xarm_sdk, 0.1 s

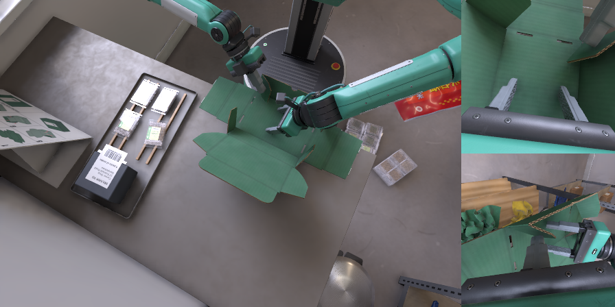R 527 -10 837, 29 66 -69, -14 74 66, 0. L 594 69 798, -6 -56 -83, -99 10 0, 70. Base. Camera 967 138 1588, -26 -19 -95, -41 91 -7
right.set_servo_cartesian([526.6, -9.9, 837.2, 136.4, 17.8, 174.2])
right.set_gripper_position(0)
left.set_servo_cartesian([594.0, 68.8, 798.2, 180.0, -33.9, -95.7])
left.set_gripper_position(538)
base.move(0.0, 0.0, 0.0)

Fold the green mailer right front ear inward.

right.set_servo_cartesian([539.3, -51.6, 844.4, 136.3, 17.8, 174.2])
right.set_gripper_position(1)
left.set_servo_cartesian([592.9, 69.9, 789.2, 179.3, -33.3, -95.6])
left.set_gripper_position(541)
base.move(0.0, -0.1, 0.0)
